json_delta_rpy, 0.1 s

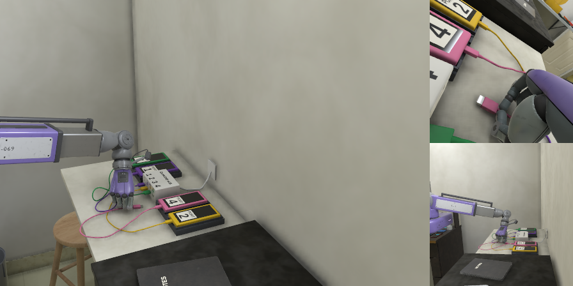R 589 78 -3, 5 2 -100, -31 -95 -3, 0, tips 18 40 104, 20 53 103, 7 33 72, -8 29 67, -17 31 59. Base. Camera 263 -1152 781, 42 82 -39, 89 -45 3

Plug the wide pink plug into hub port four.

{"arm": {"position": {"x": 0.4, "y": -0.1, "z": 2.3}}}
